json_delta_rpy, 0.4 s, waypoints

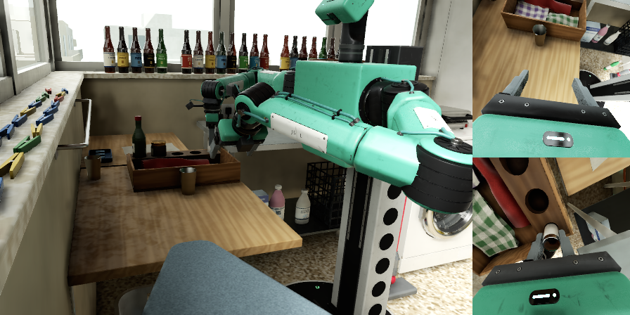R 345 -433 91, 0 -1 -100, -31 -95 1, 31. L 475 87 198, -4 -71 -71, -100 6 0, 89. Camera 828 925 450, -38 -88 -28, -92 39 3

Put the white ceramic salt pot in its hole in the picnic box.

{"right": {"position": {"x": 0.1, "y": 0.6, "z": -4.0}, "rotation": {"roll": 0.0, "pitch": -0.1, "yaw": 0.0}, "grip": 0.24}, "left": {"position": {"x": -0.3, "y": 0.1, "z": 0.1}, "rotation": {"roll": -0.1, "pitch": 0.0, "yaw": 0.0}}}
